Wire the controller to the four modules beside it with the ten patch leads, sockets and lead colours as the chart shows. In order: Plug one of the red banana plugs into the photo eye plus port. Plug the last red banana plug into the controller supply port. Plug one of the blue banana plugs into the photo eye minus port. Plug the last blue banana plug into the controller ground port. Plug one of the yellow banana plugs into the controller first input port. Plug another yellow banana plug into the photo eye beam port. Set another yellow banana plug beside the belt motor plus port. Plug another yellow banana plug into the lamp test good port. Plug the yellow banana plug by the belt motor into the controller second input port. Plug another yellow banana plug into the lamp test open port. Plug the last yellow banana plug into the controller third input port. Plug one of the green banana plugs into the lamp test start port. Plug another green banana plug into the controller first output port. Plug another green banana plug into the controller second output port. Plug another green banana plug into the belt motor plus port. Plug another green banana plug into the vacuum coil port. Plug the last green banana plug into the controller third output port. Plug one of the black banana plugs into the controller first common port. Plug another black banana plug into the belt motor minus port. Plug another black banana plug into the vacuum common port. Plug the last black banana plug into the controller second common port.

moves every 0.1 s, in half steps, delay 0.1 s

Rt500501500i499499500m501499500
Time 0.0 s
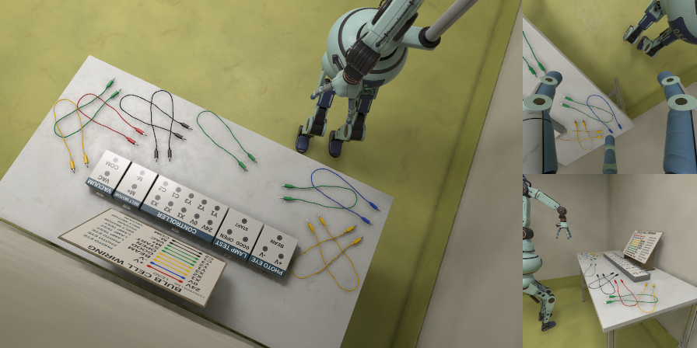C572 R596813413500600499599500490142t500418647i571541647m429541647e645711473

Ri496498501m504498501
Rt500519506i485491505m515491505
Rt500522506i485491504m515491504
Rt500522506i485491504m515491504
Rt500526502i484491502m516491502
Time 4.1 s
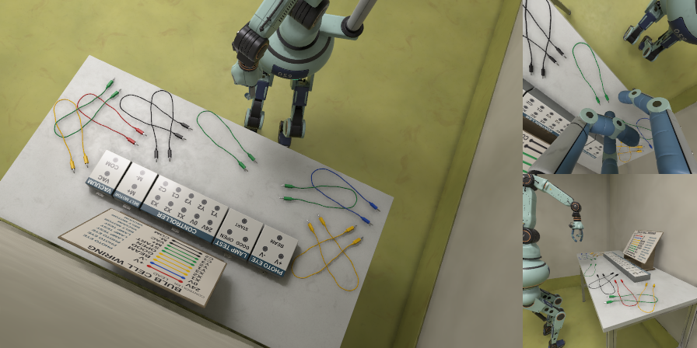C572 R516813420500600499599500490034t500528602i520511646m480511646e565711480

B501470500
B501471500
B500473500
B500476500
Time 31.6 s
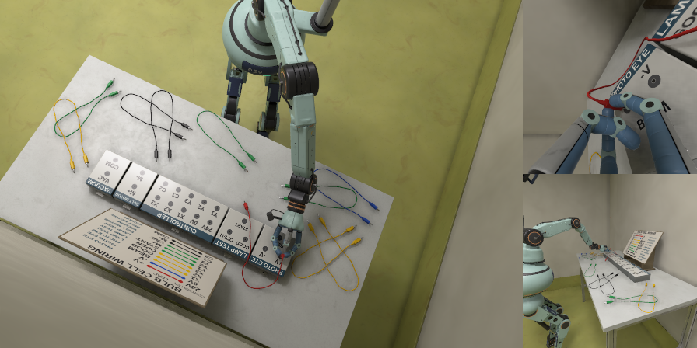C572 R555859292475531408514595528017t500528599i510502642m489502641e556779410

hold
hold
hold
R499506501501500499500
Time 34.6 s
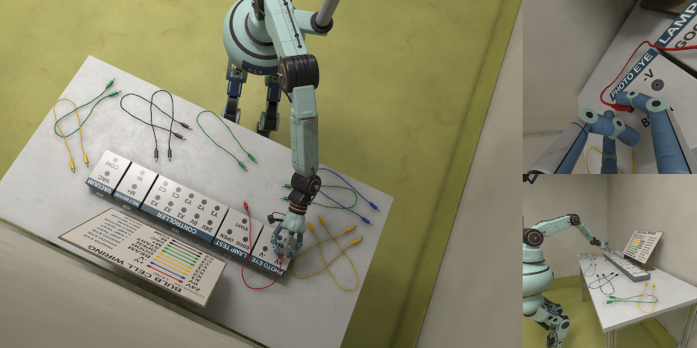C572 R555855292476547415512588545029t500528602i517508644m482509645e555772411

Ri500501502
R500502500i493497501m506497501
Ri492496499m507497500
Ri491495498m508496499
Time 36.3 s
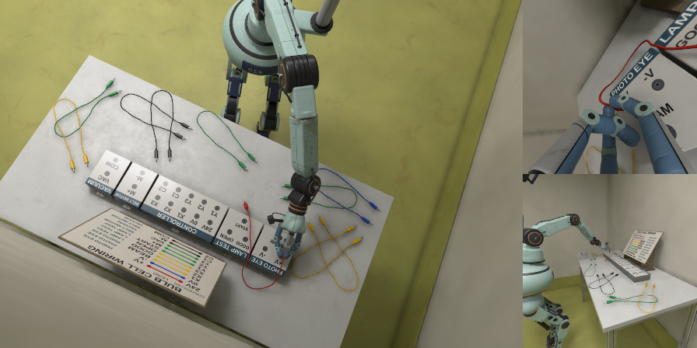C572 R554855291477547415512588546015t500529602i507504646m490504647e555772411

R503526500
R503530500
R503532500i496507499
R501534501i497511500
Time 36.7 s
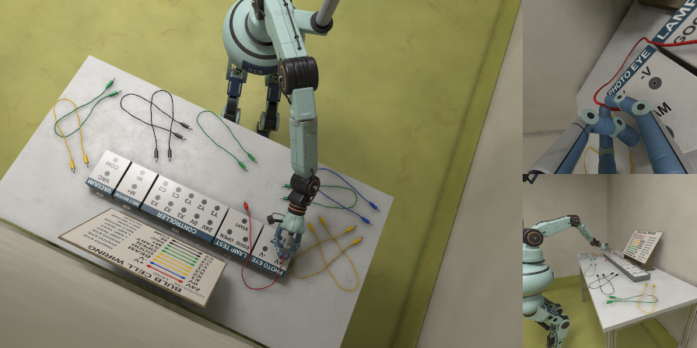C572 R555858292477546415512589545016t500529602i506496643m489497646e555775411

R503530503i499513502
R500524503t500499497i498512502
R501520504i497511503
hold
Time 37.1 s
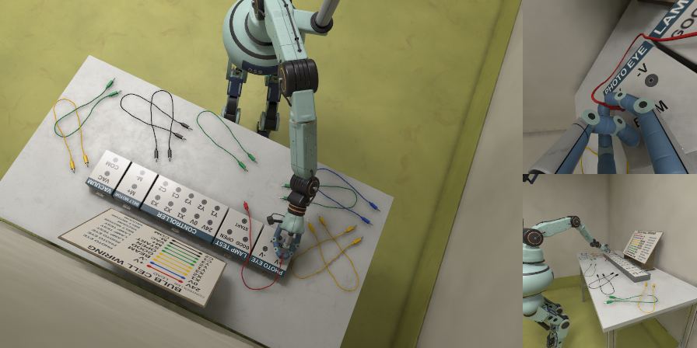C572 R555861292477546414512589544017t500528601i509494643m492494644e555776410

hold
R500492500
R499472499
R499474499
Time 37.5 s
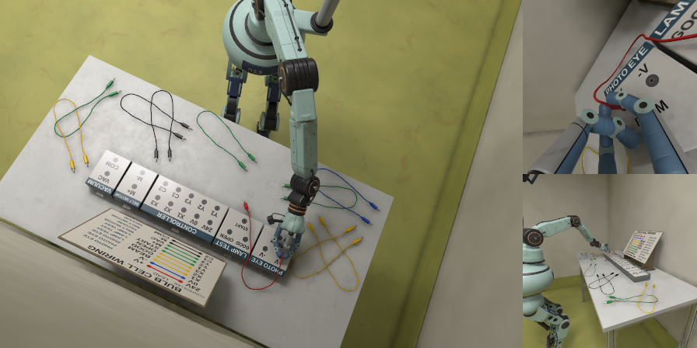C572 R555858292477547415512588545015t500527599i510503647m493501646e555774411

Rt500501502i488501496
Ri484497492
Ri485495492
Rt500499498
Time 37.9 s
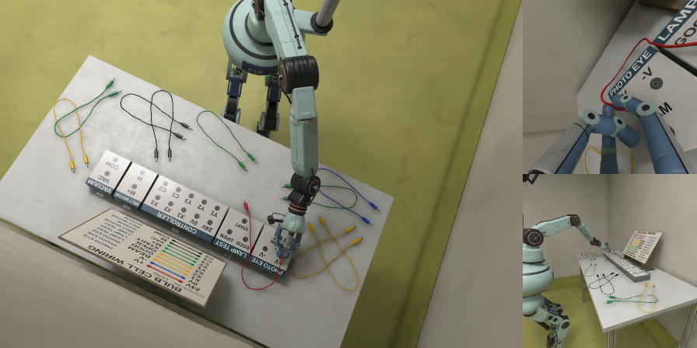C572 R555857292477547415512588546015t500528601i509507647m493501646e555773411

Ri487495493m508500496
Ri505506500m494504500
hold
Ri505506499m494504499
Rt500500501i506504499m494504499
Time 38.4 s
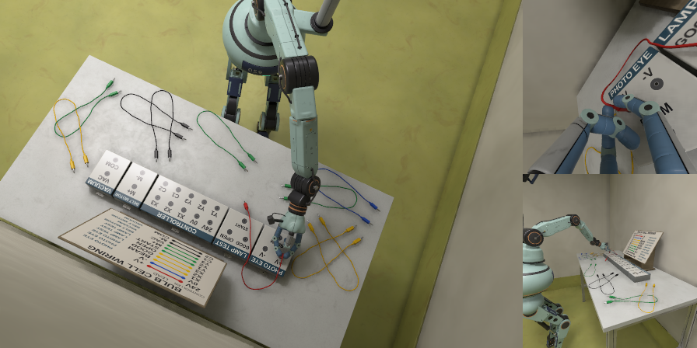C572 R555856292477547415512588545020t500527599i511510647m489503646e555773411

Rt500501501i507503499m492504500
Rt500501502i506501501m493504502
Rt500501502i504499501m496504502
Rt500500502m499503501
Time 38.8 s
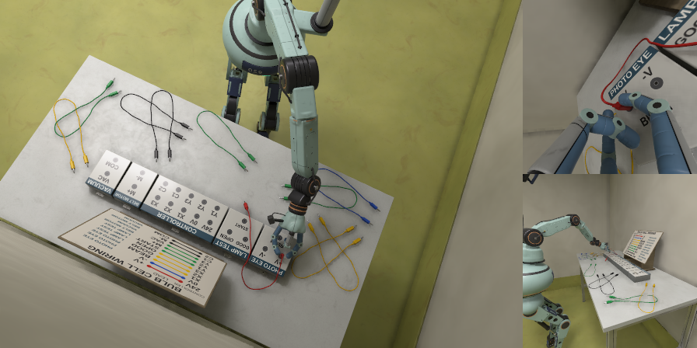C572 R555857292477547415512588546031t500528600i518514646m481508645e555773411

Rt500500501i500498500
Ri500499500
Rm500501500
hold
hold
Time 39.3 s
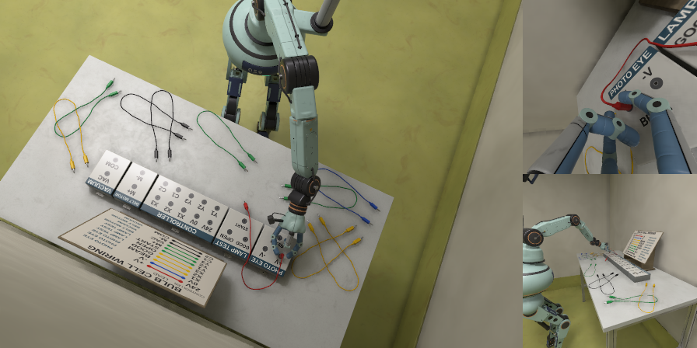C572 R555857292477547415512588546033t500528602i520512647m480511646e555773411

R507484527504498501500
R515470554508498500500
R515466556506502491500
R510474547503508483500
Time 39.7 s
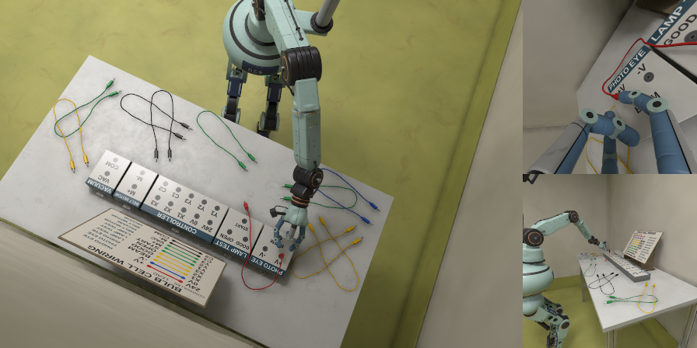C572 R557852299478550416513587548033t500528602i520512647m480511646e555766414

R507482532500514475500
R506488523497520469500
R502492518495522468500
R496494518495522470500
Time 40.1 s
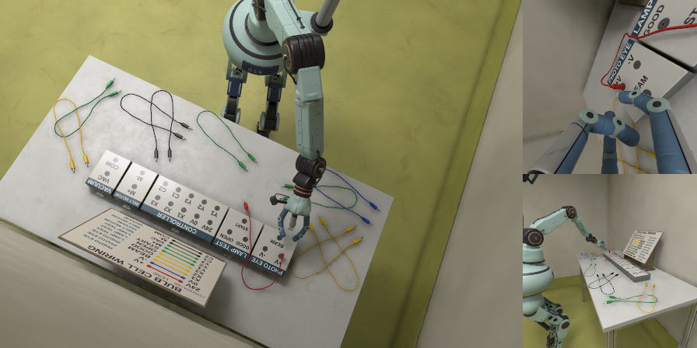C572 R558849306479553418535583544033t500528602i520512647m480511646e556757419

R492496517495522470500
R487500516495522470500
R486500514494524469500
R487500513494524469500
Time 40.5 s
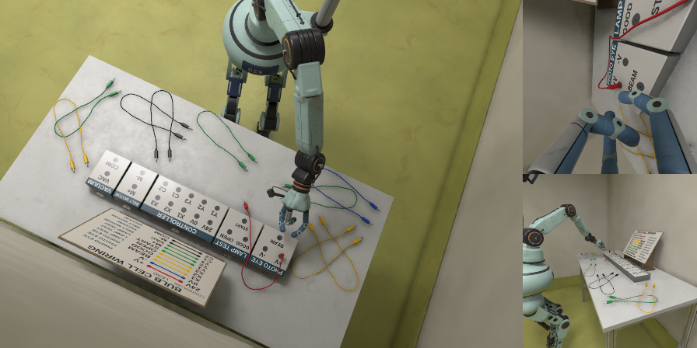C572 R556848310478555419563571531033t500528602i520512647m480511646e555754421

R487502513495524470500
R487502513494524472500
R487502510494524472500
R487502510494524472500
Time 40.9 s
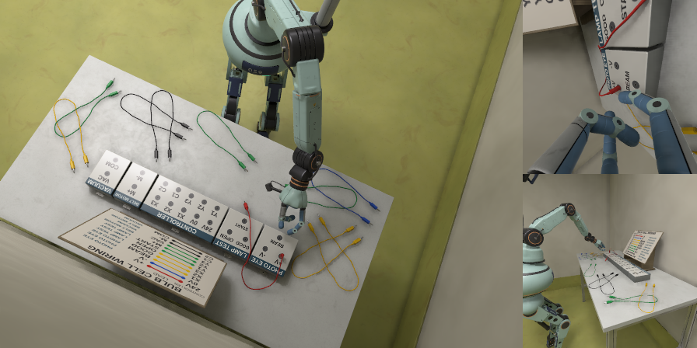C572 R554849312476556421580558517033t500528602i520512647m480511646e554752421

R487502510493524470500
R486502509493524470500
R485502510494524472500
R486502511494524472500
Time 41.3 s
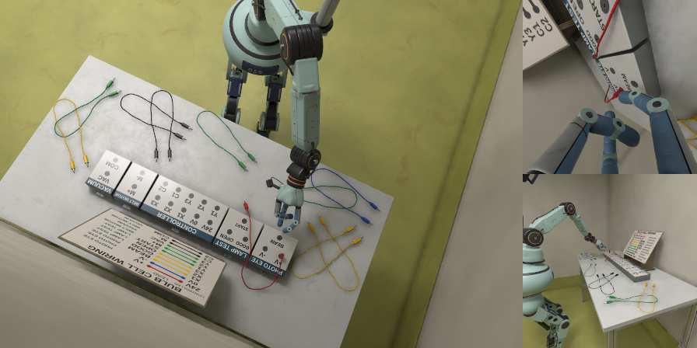C572 R551849314475557422592539498033t500528602i520512647m480511646e553751422

R487502510491524472500
R487502507491524472500
R487502507493524473500
R487504510493526473500
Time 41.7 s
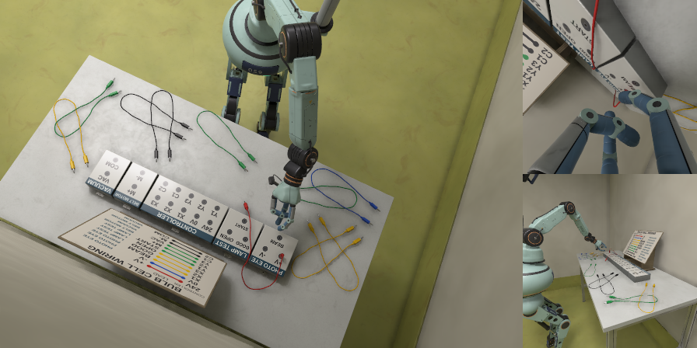C572 R548850316473558423596517479033t500528602i520512647m480511646e552750422

R487504510491526472500
R487502507491524472500
R487502507493524473500
R486502509493524473500
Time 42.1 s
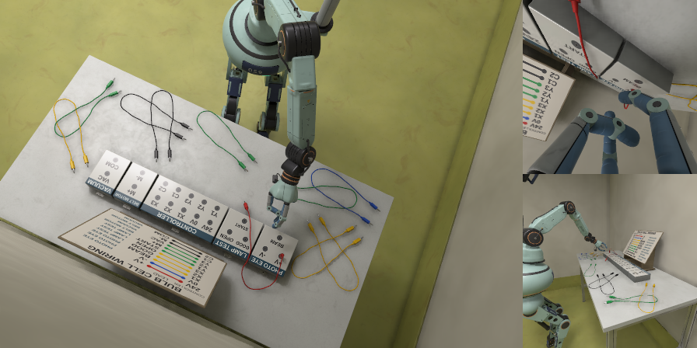C572 R544850319471560425591492459033t500528602i520512647m480511646e551749423

R486502509491526472500
R487504510491526472500
R487504510491526475500
R486504509491526475500
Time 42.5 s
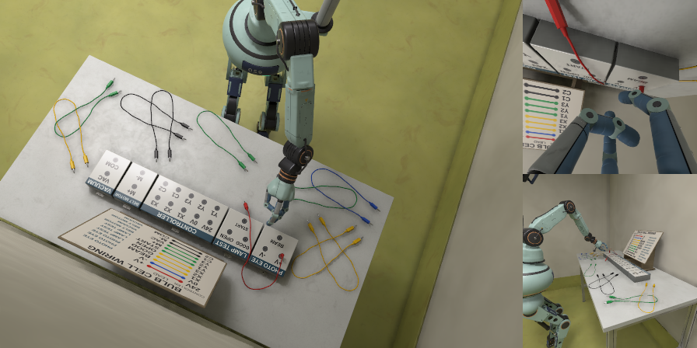C572 R542851320470561427579473445033t500528602i520512647m480511646e550749423

R487504507490526473500
R487502507490526473500
R486502509490526473500
R486504509491526475500
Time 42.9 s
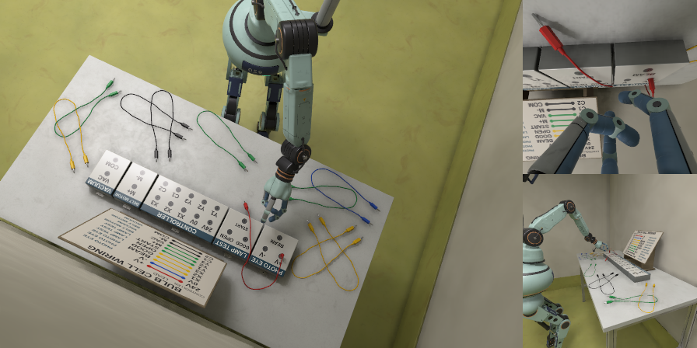C572 R539852322468561428560454434033t500528602i520512647m480511646e549748424

R486504509491526475500
R486504509490526473500
R486504509488526475500
R486504509490526476500
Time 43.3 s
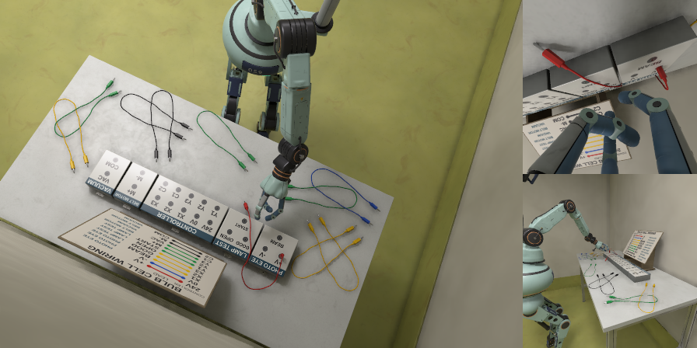C572 R536853324466563430535439429033t500528602i520512647m480511646e548748424

R485504510491526475500
R485504510490526473500
R486504511488526475500
R487506510490526476500
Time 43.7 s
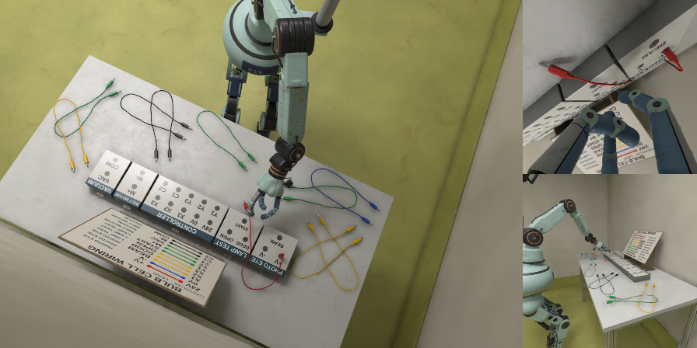C572 R532854326465564432507429430033t500528602i520512647m480511646e547747424

R486508509490528476500
R483510509490528476500
R487512507490526476500
R492516506490524479500
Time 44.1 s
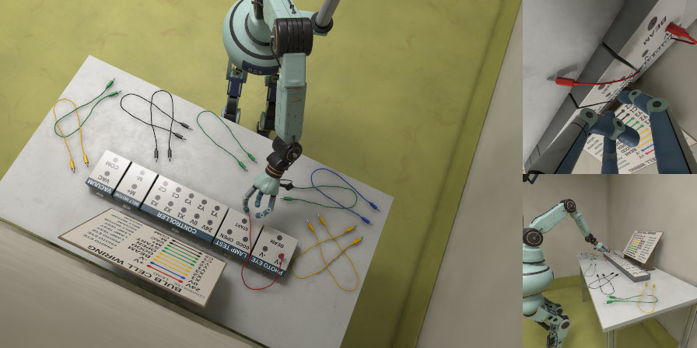C572 R529855328463565434480425437033t500528602i520512647m480511646e546747424

R497528503494518486500
R500538500500508492500
R500526500503502497500
hold
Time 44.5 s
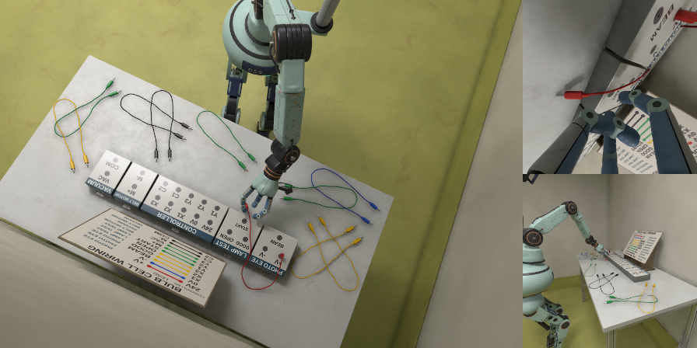C572 R528862329463567436466426442033t500528602i520512647m480511646e545750422

hold
hold
Ri493496500m506497501
Ri494496501
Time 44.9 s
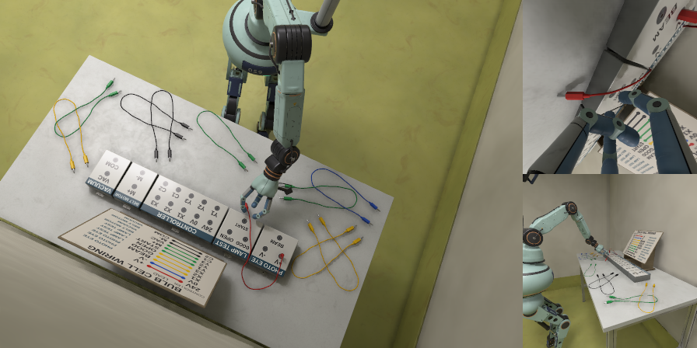C572 R528862329462567436466426442033t500528602i520512647m480511647e545751421

Ri493496500m507496500
Ri492495498m509495498
Ri491494497m510494497
Ri492495497m508495497
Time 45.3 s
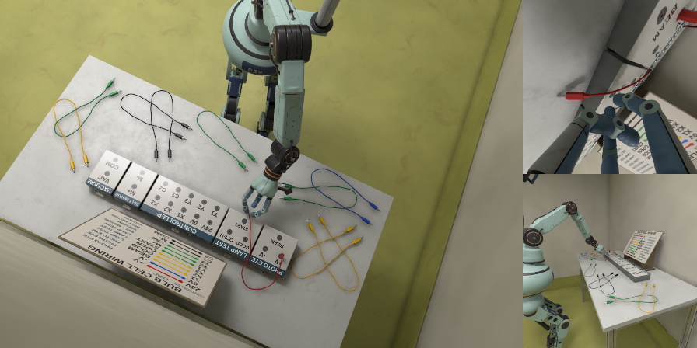C572 R528862329462567436466426442019t500528602i510506646m490506646e545751421

hold
hold
Rt500500498
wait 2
R500526500
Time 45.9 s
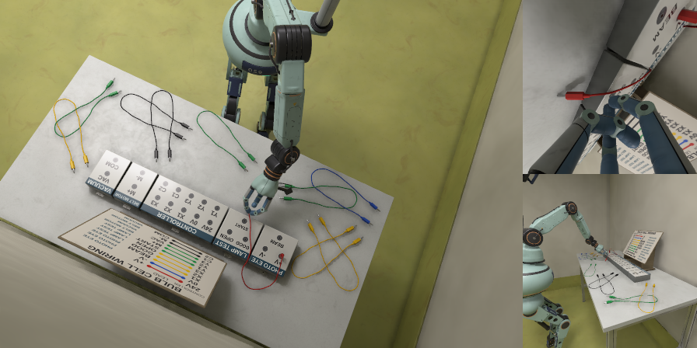C572 R528862329462567436466426442012t500528601i507503645m493502645e545751421

R500550500
R500554500t500500501
R500548500t500500502
R500540500
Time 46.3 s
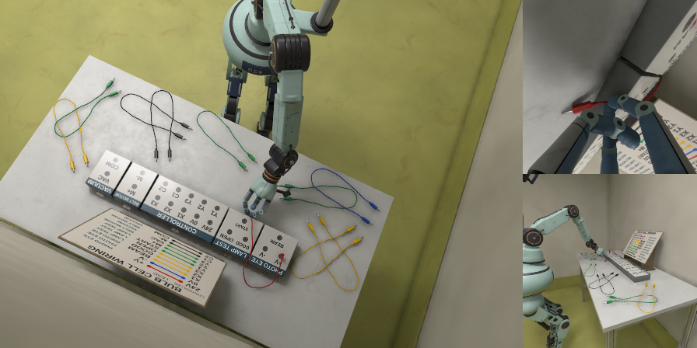C572 R528871329462567436466426442012t500528601i506502645m494502645e546757418

R500534500
R500528500t500499497
R501520501
R514510508
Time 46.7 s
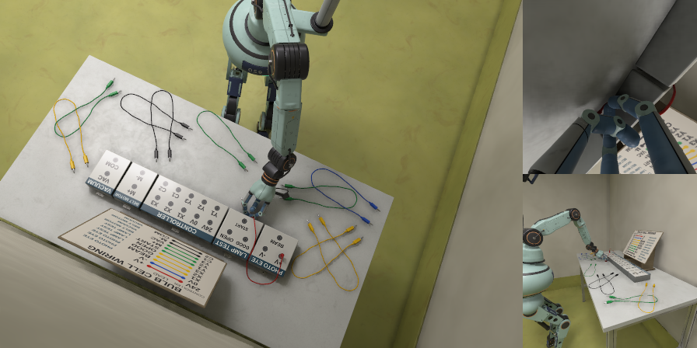C572 R528878329462567436466426442011t500528600i506503645m494503645e546762415

R526508514i496498498
R531506517i495495497
R534504519t500500501i494492497
R534504519i493490496
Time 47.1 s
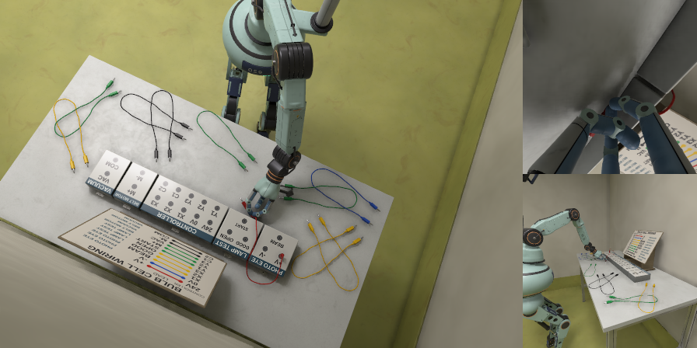C572 R533879332462567436466425443014t500527599i504505645m492507647e549762415

R531506519t500501502i494489495
R533506521t500501502i495488494
R531504519i497487494
R521496512t500499498i500488495
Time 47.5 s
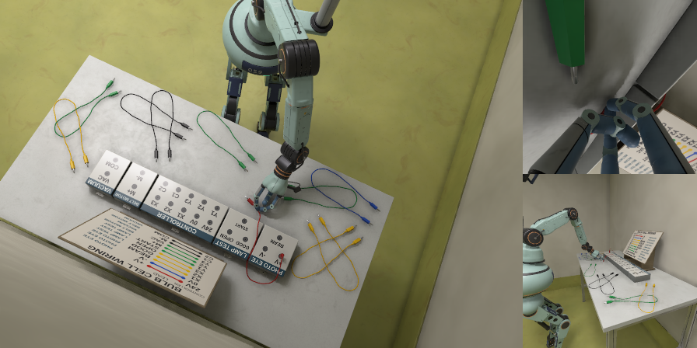C572 R540878336462566435466425443012t500528602i501502644m490506647e553761416

R509484506i503490496
R500462500i505496499
R499446499i504506503
R500462500i501510504
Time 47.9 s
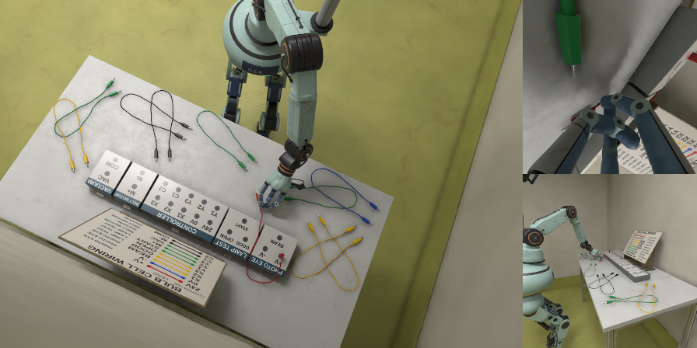C572 R542872337463567436466426442012t500527599i504492640m495503644e554757419

Rt500501501
Ri498506502
R500500500t500501502
Ri507508502m493504501
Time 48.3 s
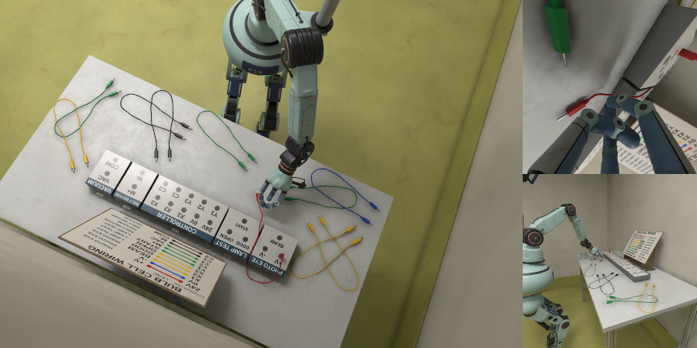C572 R542869337463567436466426442012t500528600i506500644m494504645e554753421

Ri505506500m494504500
Rt500499498i506505500m494504500
Ri508505501m492505501
Ri509505502m492505501
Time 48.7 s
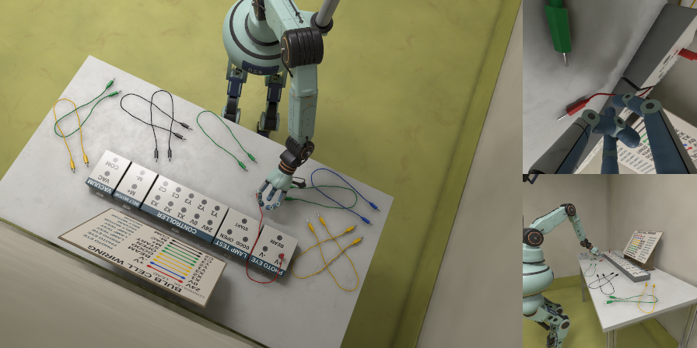C572 R542869337463567436466426442023t500528600i513507645m486508646e554753421

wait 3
Rt500501501
Rt500501502
Rt500501502
Rt500500502
Rt500500501
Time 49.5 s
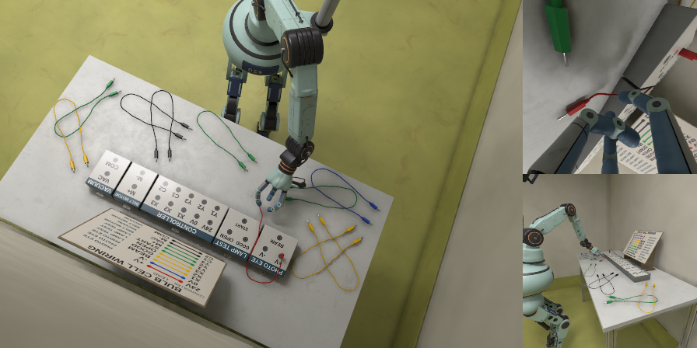C572 R542869337463567436466426442033t500528602i520511647m480512646e554753421

hold
B501503500
B503507500
B505512500
B507516500
B509520500
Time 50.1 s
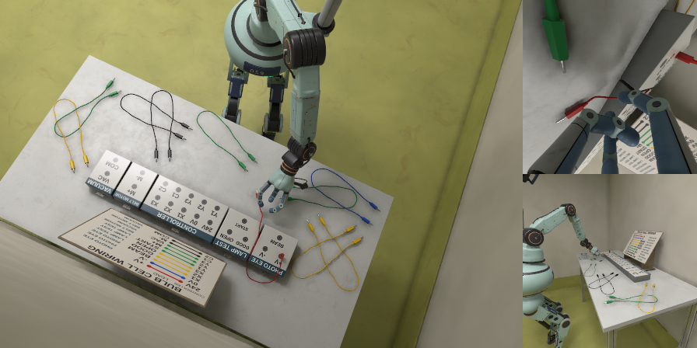C572 R545869335463567436466426442033t500528602i520511647m480512646e556753419

B511524500
B512528500
B514531500
B515533500
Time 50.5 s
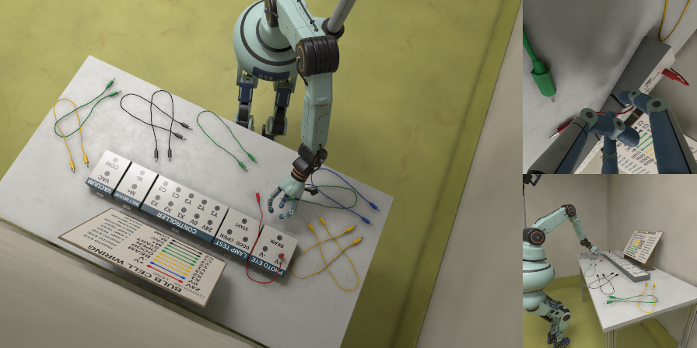C572 R554869330463567436466426442033t500528602i520511647m480512646e566753414

B516535500
B516537500
B516537500
B516537500
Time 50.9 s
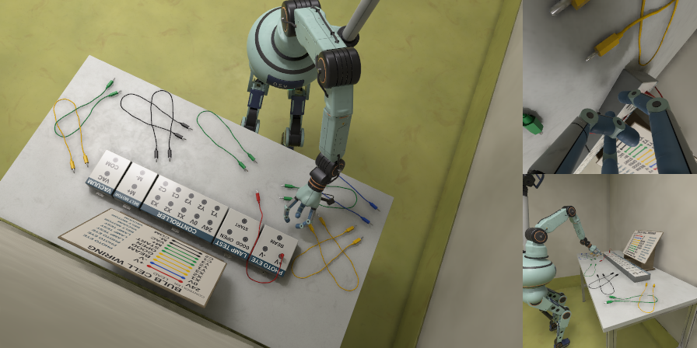C572 R569869321463567436466426442033t500528602i520511647m480512646e581753405

B516536501
B515534501
B514532500
B513530500
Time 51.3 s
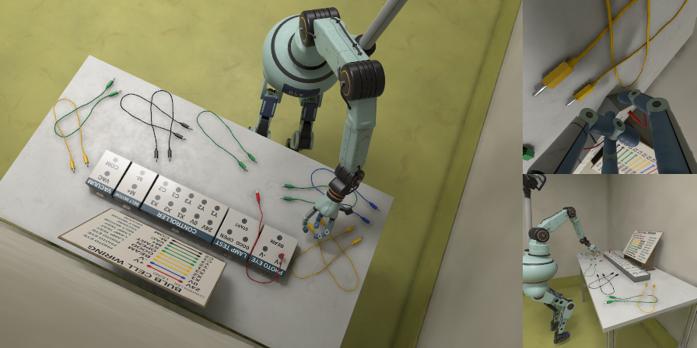C572 R585869313463567436466426442033t500528602i520511647m480512646e596753397

B512527500
B511524500
B509520500
B506515500
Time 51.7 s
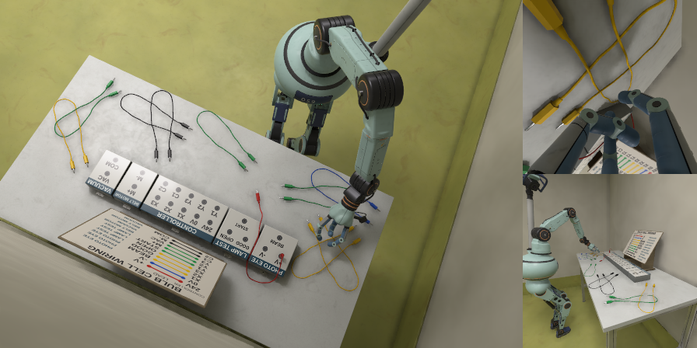C572 R596869306463567436466426442033t500528602i520511647m480512646e607753390

B504511500
B503506500
hold
hold
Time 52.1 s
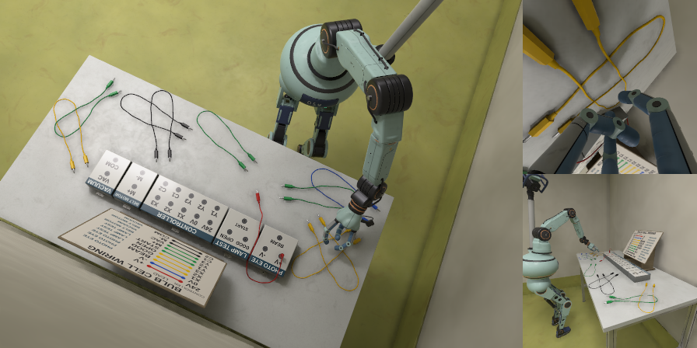C572 R601869303462567436466426442033t500528602i520511647m480512646e612753387

hold
hold
hold
hold
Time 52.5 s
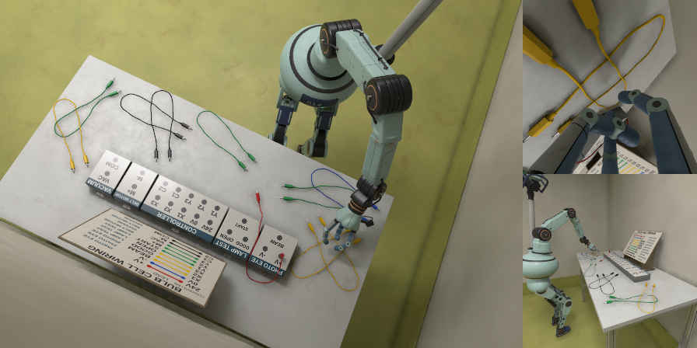C572 R601869303463567436466426442033t500528602i520511647m480512646e612753387

hold
R480498512499516499500
R462494522496532499500
R456494525496536499500
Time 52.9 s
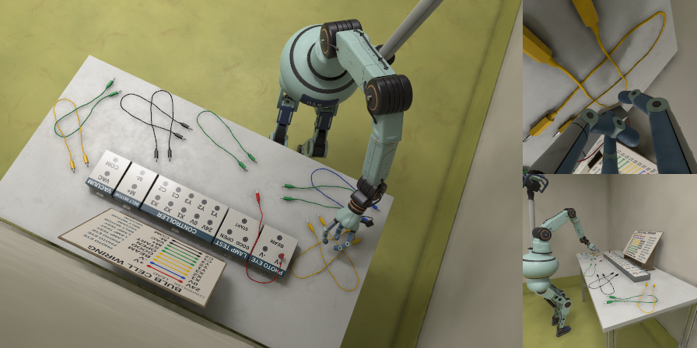C572 R599869304460567438463426444033t500528602i520511647m480512646e612753387

R459494525496536499500
R461494523494538497500
R462496522494538497500
R462496522496538499500
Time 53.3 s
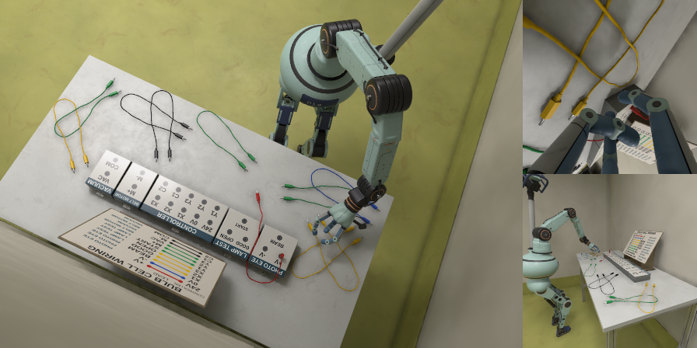C572 R589868310445566448448425460033t500528602i520511647m480512646e612753387

R463496520494538500500
R466496517494538500500
R466496517496536499500
R468494519494536497500
